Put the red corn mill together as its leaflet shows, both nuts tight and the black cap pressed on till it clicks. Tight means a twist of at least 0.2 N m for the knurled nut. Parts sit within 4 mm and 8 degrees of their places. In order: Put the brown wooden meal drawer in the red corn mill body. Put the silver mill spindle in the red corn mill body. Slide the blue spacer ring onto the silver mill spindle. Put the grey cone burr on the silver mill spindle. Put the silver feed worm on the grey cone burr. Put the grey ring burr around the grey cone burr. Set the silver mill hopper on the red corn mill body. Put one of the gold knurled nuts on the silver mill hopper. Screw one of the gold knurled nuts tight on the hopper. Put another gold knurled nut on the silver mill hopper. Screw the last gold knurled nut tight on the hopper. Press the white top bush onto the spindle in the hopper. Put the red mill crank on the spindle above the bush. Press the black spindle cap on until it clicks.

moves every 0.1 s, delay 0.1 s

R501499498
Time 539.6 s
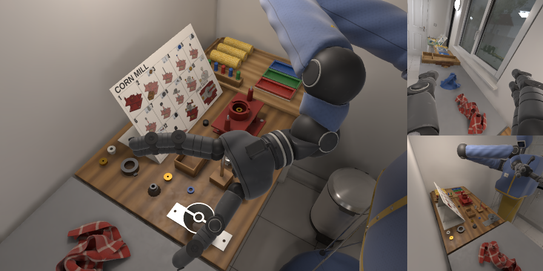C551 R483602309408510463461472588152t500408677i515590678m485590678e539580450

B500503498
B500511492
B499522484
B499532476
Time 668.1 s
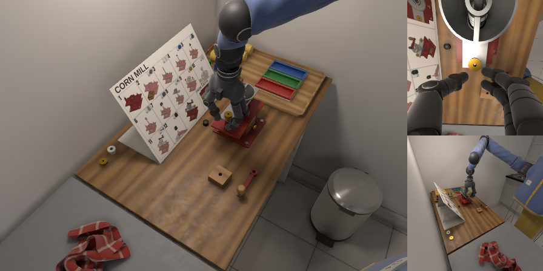C551 R517680420500600499584500446026t500474677i515522677m485524678e617553429

R504499509i500503501
R502499513
R505499514
R509499512t500503499
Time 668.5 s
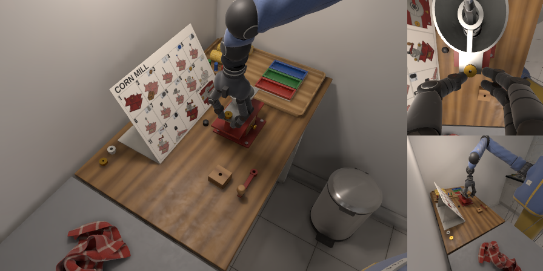C551 R519680423500600499584500446030t500471677i515524678m485524678e621554429

R512499509t500505498
R512499507t500507498
R510499507t500509498
R503498509t500509498
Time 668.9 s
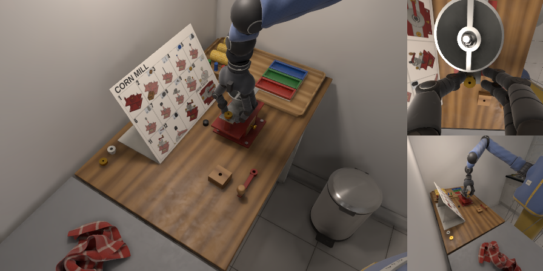C551 R524680428500600499584500446032t500469677i515524678m485524678e625554430

R495498512
R488499511t500500501e488500500
R485499507t500497501
R488498497
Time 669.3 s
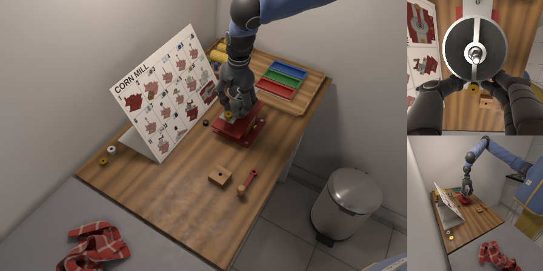C551 R523680433500600499584499446024t500477676i515525678m485524678e624555430

R491498488t500498500
R490499484501500501500
R488499484m500493499
R489499484m500491498
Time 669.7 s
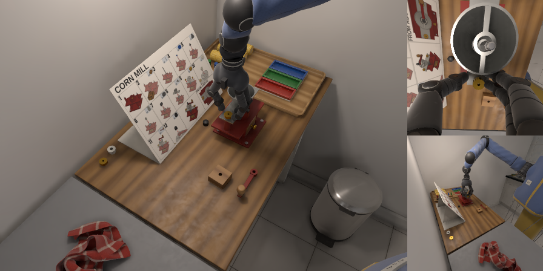C551 R519680430500600499584500446031t500474676i515525678m485531679e620554429

R491499483m500491498
R490499483
R489498485i500493499m500501500
R497498486i500491498e497499499
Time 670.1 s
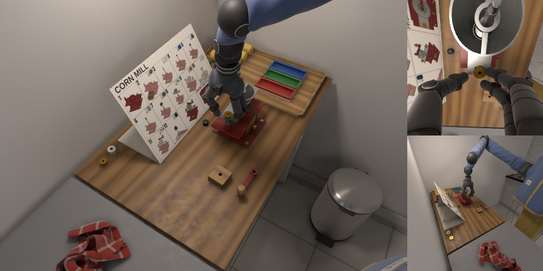C551 R514680423500600500584500446029t500474676i515531679m485522677e614554429

R508498488i500490498
R516498492
R518499497i500500501
R512499503i500503500
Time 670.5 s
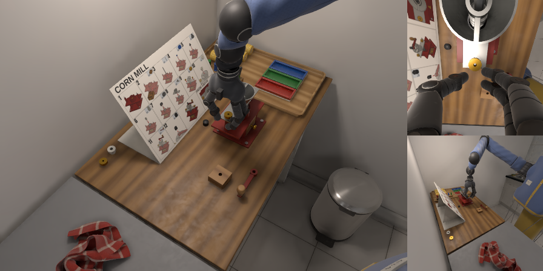C551 R517680420500600500584500446026t500474676i515522677m485524678e618553429

R505499508i500503500
R503499512i500502500
R505499513
R509499512
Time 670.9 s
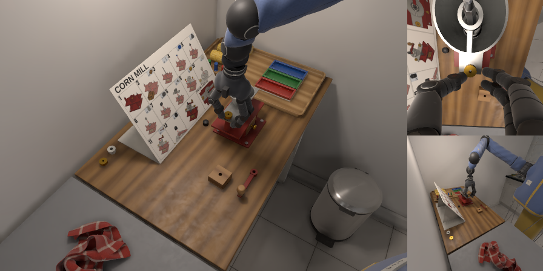C551 R520680423499600500585500447030t500471677i515524678m485524678e621554429

R512499510t500505499
R512499508t500507498
R510499506t500508498e507500500
R503498508t500508498
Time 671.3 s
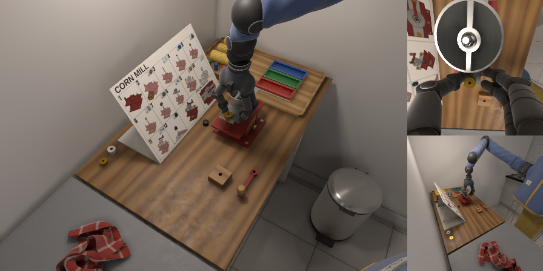C551 R524680428499600499584500446032t500470677i515525678m485524678e626555430

R495498511t500506499
R487498512t500500501
R484499507t500497501
R488499497
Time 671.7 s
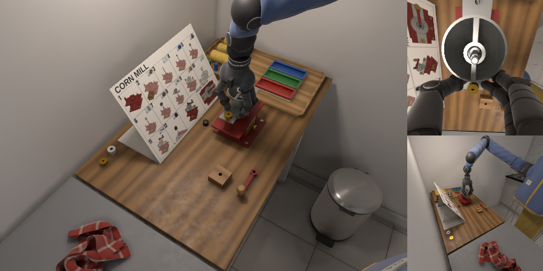C551 R523680433500600499584500446024t500478676i515525678m485524678e624555430

R492498488m500498500
R490498484m500495499
R487499484m500493499
R488499484m500491498
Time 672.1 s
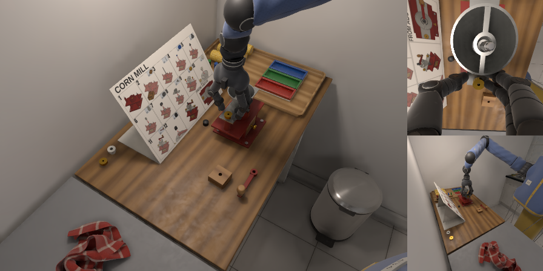C551 R519680430500600500584500446031t500475677i515525678m485531679e620554430

R491499483m500490498e491499499
R490499483i500496499
R490498485i500492499m500500501
R498498486i500490498m500503501
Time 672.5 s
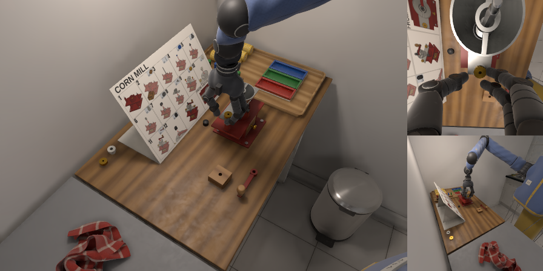C551 R515680424500600500584500446029t500474677i515532679m485521677e615554429

R508499487i500490498
R516499492i500493498m500502500
R518498497i500501500
R512498503
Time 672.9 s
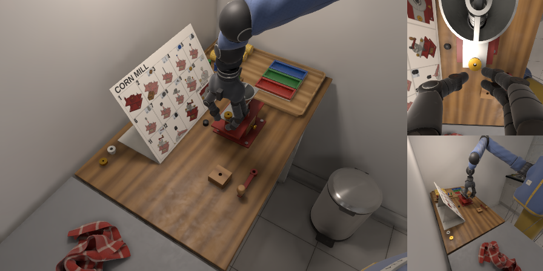C551 R517680420500600500584500446026t500474677i515522677m485524678e618554429

R505499508
R503500512
R505500514
R509499512e507501501
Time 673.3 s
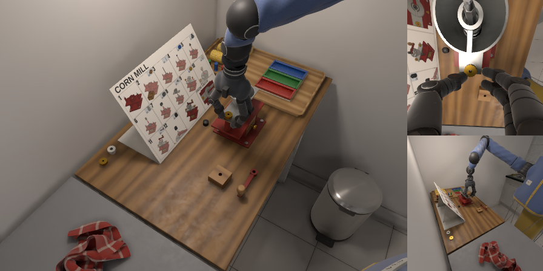C551 R519680423499600500585500447030t500471677i515524678m485524678e621554430

R512499509t500505499e509500500
R512499507t500507498
R511499507t500508498
R503498509t500508498
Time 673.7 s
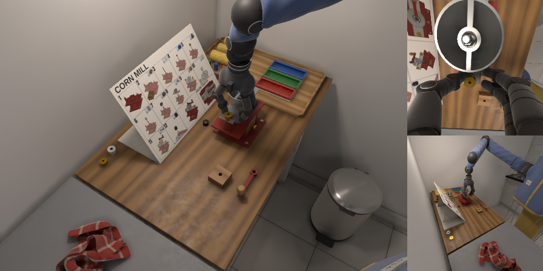C551 R524680428499600499584500446031t500471677i515524678m485524678e627554430

R496498511t500506498
R494499508t500499500
hold
R500498499t500497501
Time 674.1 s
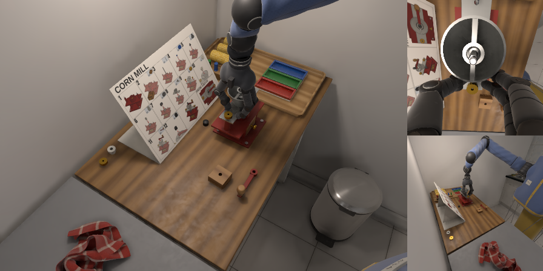C551 R524680432500600499584500446025t500476676i515524678m485524678e625555430

hold
hold
hold
R492499502
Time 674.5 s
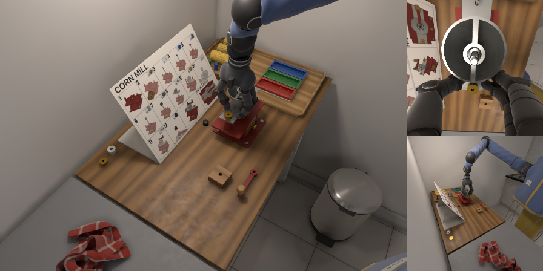C551 R524680432500600500584500446027t500475676i515524678m485524678e626555430

R486499504
R487499497
R492499488
R491499484m500494498
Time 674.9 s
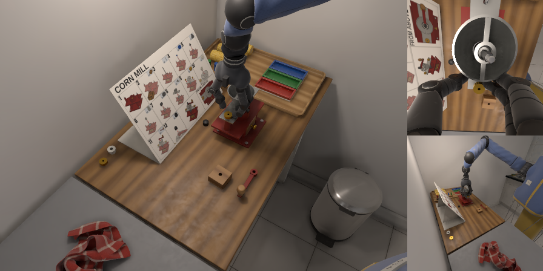C551 R520680433500600499584500446030t500475676i515524678m485530679e622555430

R488499484m500492498e487499499
R488499483m500491498
R491499483m500490498
R490499483m500494499
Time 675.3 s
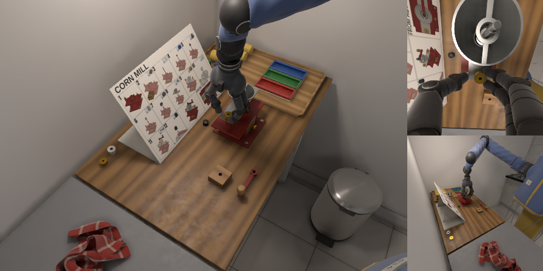C551 R516680427500600500584500446030t500475676i515528679m485526678e617554429

R490499485i500493499m500501500
R497499487i500491498
R508498488i500491498m500503501
R516498491i500493498
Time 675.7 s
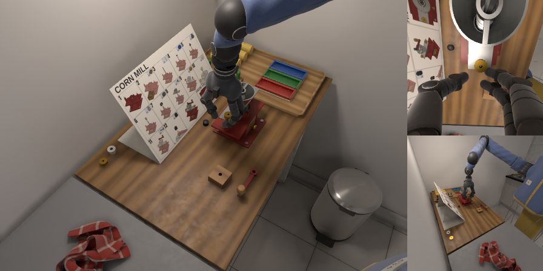C551 R513680422500600500584500446028t500475676i515527679m485523678e614554429

R518498496i500499500
R512499503i500502501
R505499509i500503501e505502501
R503500512e503500500
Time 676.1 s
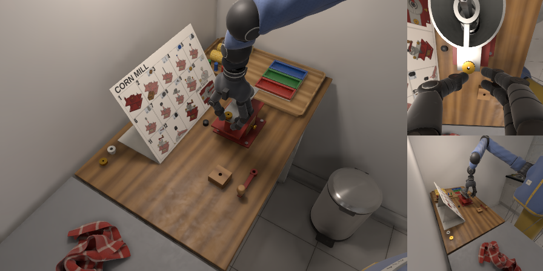C551 R520680420499600500584501446027t500474677i515522678m485524678e621554430

R505499513
R509499512
R512499510t500505499
R512499508t500507499
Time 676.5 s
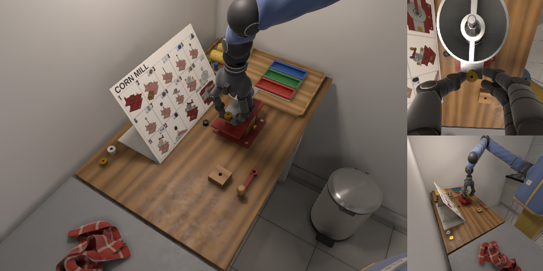C551 R521680426499600499584500446032t500469678i515524678m485524678e623554430

R510499507t500508498
R503499509t500508498
R495498511
R488499511t500499500
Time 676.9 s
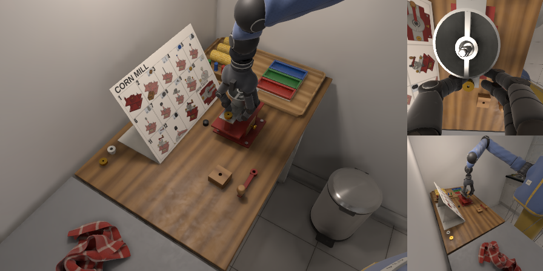C551 R525680430499600499584500446026t500476676i515524678m485524678e627555430

R485499507t500497501
R488499498
R492498488
R490498484m500494498e490499499
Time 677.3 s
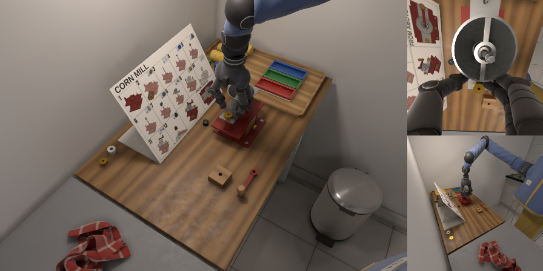C551 R520680433500600499584500446030t500475677i515524678m485530679e621555430

R488499484m500492498e487498498
R488499483m500491498
R491499483m500490498
R490498484m500495498
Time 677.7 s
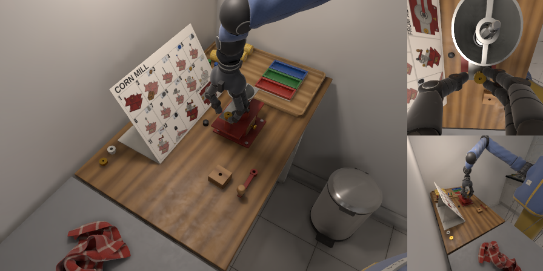C551 R516680427500600500584500446030t500475677i515528679m485526678e617554429

R490499485i500493499m500501500
R497499486i500491498
R508498487i500490498m500503501
R516498491i500493498
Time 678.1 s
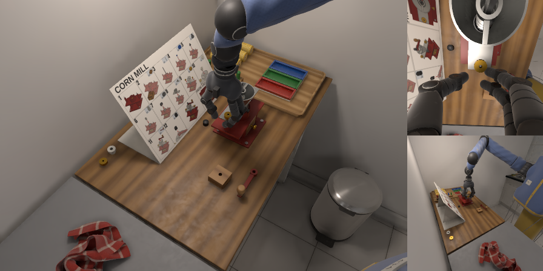C551 R514680422500600500584500446028t500475677i515527679m485523677e614554429

R518498497i500500499
R512499503i500503500
R505499509i500503501
R503500512i500502501
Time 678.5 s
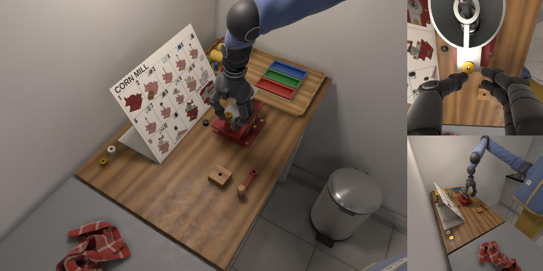C551 R520680420499600500584501446027t500473677i515523677m485524678e621554430

R505500513t500502499
R509499512t500504499e507501501
R512499510t500505498e508500500
R512499507t500507498
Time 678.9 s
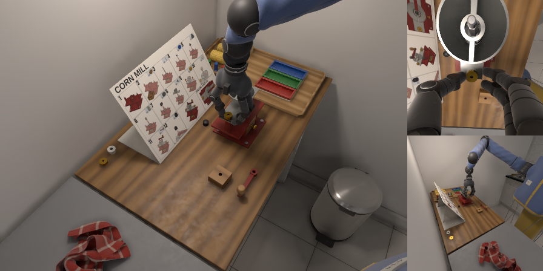C551 R521680426499600499584500446033t500469678i515525678m485524678e623555430

R510499506t500508498
R503498509t500508498
R495498512t500506498
R488499511t500500501
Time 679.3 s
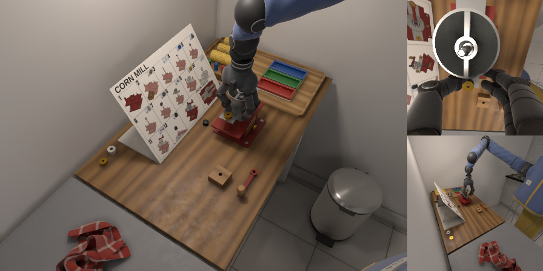C551 R525680430499600499584500446026t500476676i515525678m485524678e627555430

R485499507t500497501
R487498498
R491498488
R491499484m500494499
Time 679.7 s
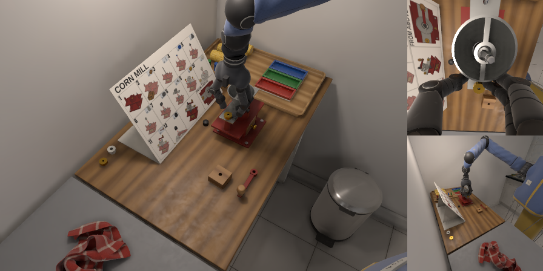C551 R520680433500600499584500446030t500475676i515525678m485530679e622555430

R488499484m500492498e488499499
R488499483m500491498
R490498483m500490498
R490499483i500496499
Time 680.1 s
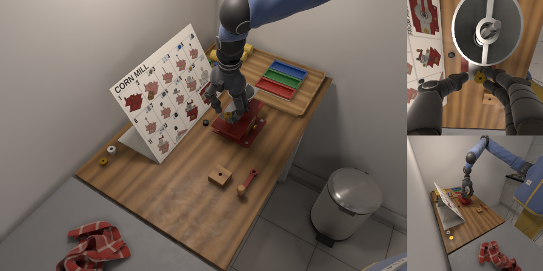C551 R516680427500600500584500446030t500474676i515528679m485527678e617554429

R490499485i500493498m500501500
R498499487i500491498
R508498488i500490498
R516498491
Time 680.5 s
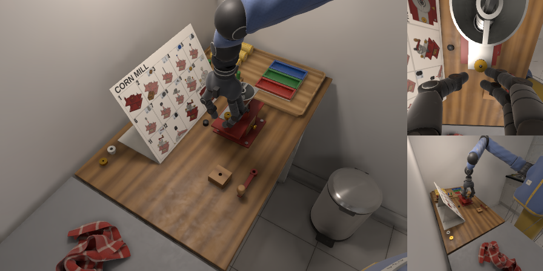C551 R514680422500600500584500446028t500474676i515527678m485523678e614554429

R518498496i500499500
R512499503i500502500
R504499509
R499499515i500502500e499500500
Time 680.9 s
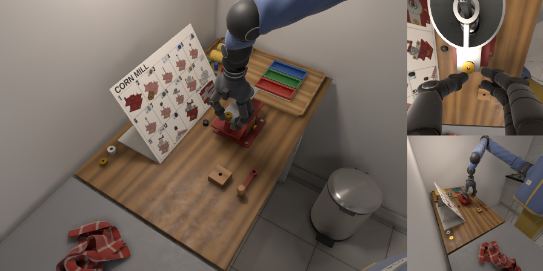C551 R520680420499600500584501446027t500474677i515522678m485524678e621554430

R498499517
R499499511
Rt500502500
Rt500501500
